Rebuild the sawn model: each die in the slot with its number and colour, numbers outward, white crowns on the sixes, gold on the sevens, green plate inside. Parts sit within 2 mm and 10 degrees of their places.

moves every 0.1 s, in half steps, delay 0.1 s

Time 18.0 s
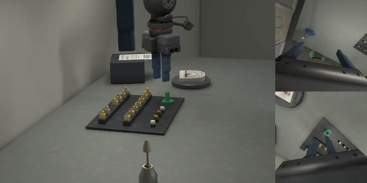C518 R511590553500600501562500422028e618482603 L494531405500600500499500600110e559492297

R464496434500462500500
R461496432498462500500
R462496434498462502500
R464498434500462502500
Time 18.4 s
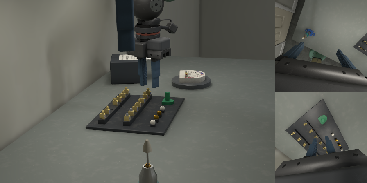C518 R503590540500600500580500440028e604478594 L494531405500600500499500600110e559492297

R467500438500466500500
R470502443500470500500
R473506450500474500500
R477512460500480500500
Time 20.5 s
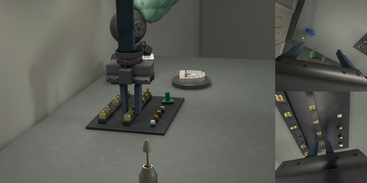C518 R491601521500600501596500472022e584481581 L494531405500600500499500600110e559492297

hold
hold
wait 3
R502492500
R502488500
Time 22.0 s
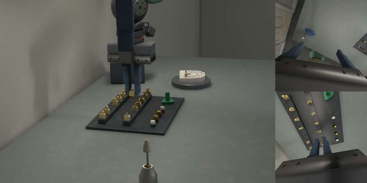C518 R493588524500600500593500464013e590476583 L494531405500600500499500600110e559492297

R546476566500536500500
R547490570502536500500
R549496569502536500500
R549496569502538500500
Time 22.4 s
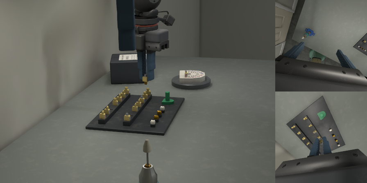C518 R502584537500600500582500443013e604475593 L495531405500600500499500600110e559492297

R549496569500536498500
R549494569500536498500
R550496571500536500500
R550496571502536500500
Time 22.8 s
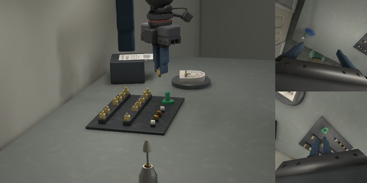C518 R512584552500600500564500423013e619479602 L494531405500600500499500600110e559492297

R550496571502536500500
R548494572502536500500
R547496570500536500500
R550496571500536498500
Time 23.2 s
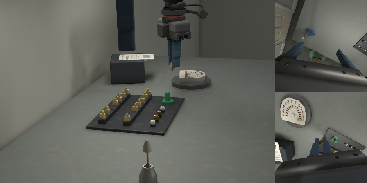C518 R523584570500600500537500407013e635487611 L494531405500600500499500600110e559492297

R546498566502534498500e552556526
R546498562502532500500e550562522
R539500551502524500500
R530500537502516498500
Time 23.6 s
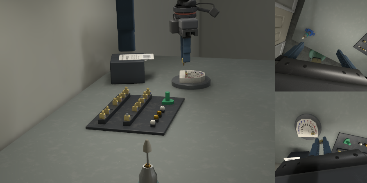C518 R532585584500600499513499401013e651503618 L494531405500600500499500600110e559493297

R527502529502514498500
R523502524502512500500
R521510520500510500500
R517522513500506500500
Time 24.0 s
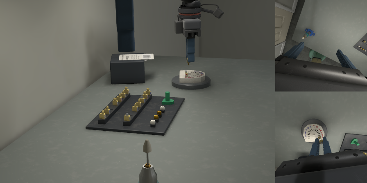C518 R536586589501600500505500400013e657511620 L494531405500600500499500600110e559493297

R511528506
R508522500
R506510499
hold
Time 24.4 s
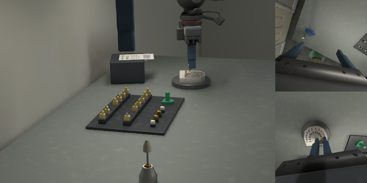C518 R537592591501600499502499400013e658510620 L494531405500600500499500600110e559493297

hold
hold
R508498498500502502500
R506502499
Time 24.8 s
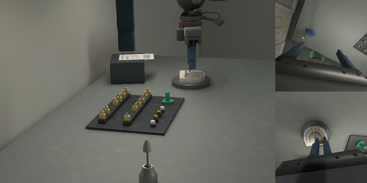C518 R537592591501600499502499400013e658511620 L494531405500600500499500600110e559493297

R504504499
R504508499e488528502
R506506499e490506500
R505506497e485502499
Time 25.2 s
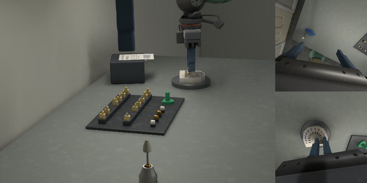C518 R537595592501600500501500400013e657511620 L494531405500600500499500600110e559493297

R507506496e490504500
R506506499
R506504499
R508506500
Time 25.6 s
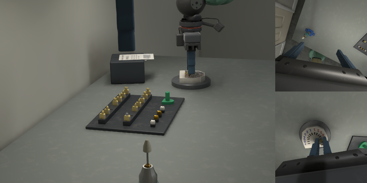C518 R537596591500600500501500400013e656509620 L494531405500600500499500600110e559493297

R508504498
hold
hold
R506494499e485490497
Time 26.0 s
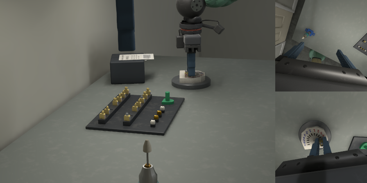C518 R537598591500600500501500400013e656510620 L494531405500600500499500600110e559493297

hold
hold
hold
hold
R506494499500500500510
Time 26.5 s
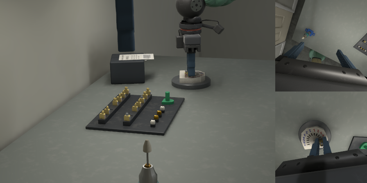C518 R536598591500600499501499400013e656508619 L494531405500600500499500600110e559493297

R506496499500500500505
hold
hold
hold
hold
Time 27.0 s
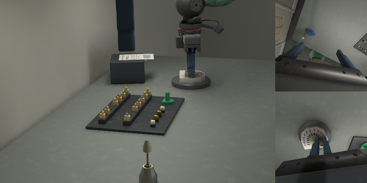C518 R536598591501600499501499400013e656508620 L494531405500600500499500600110e559493297

hold
hold
R508492498
R506484499
R504476497502498502500
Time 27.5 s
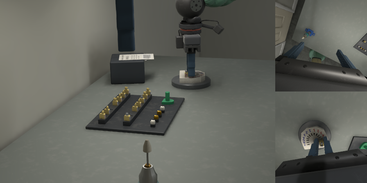C518 R537598591501600499501499400018e656508620 L494531405500600500499500600110e559493297

R497464495502494502500
R485458489500490500504
R474468483500482500500
R467486480500474500504
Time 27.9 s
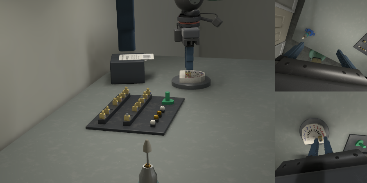C518 R534591590500600500505500400021e654507619 L494531405500600500499500600110e559493297

R461490478500468500500
R456492474500464500500
R457494472500462502500
R457494472500464502500
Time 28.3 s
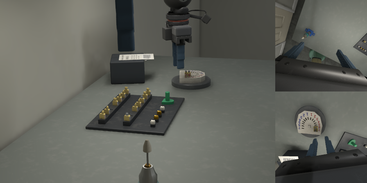C518 R525590586501600500527500404025e643497616 L494531405500600500499500600110e559493297

R458494474500464500500
R456494474500464500503
R456496474500464502500
R456496474498464502500
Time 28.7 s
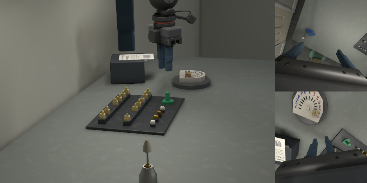C518 R515590580501600501553500415027e630489610 L494531405500600500499500600110e559493297

R456494474500464500500
R456494474500464500500
R457496472500466502500
R458498474500466502500
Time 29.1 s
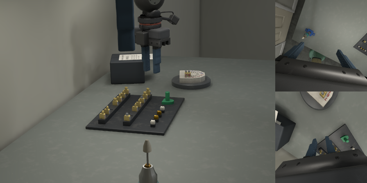C518 R505590574501600500574500433028e619486605 L494531405500600500499500600110e559493297

R456498474500464500500
R456500474500464500500
R463502477500470502500
R470502482500474502500
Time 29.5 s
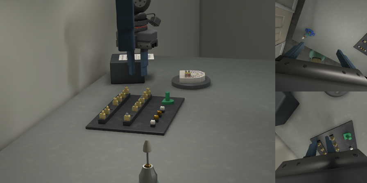C518 R495591569501600500589500455028e608485599 L494531405500600500499500600110e559492297

R474506483500478500500
R479512486500484500500
R488512490500490502500
R497510495
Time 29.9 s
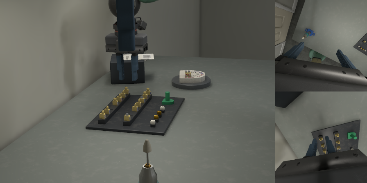C518 R488593566501600500596500470028e601486596 L494531405500600500499500600110e559492297

R502506498
hold
hold
R502506500
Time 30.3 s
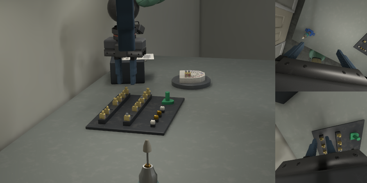C518 R487595565500600501596500472028e600486595 L494531405500600500499500600110e559492297

R502516500498500498493
R504520499
R502516500500500500500
R504512499
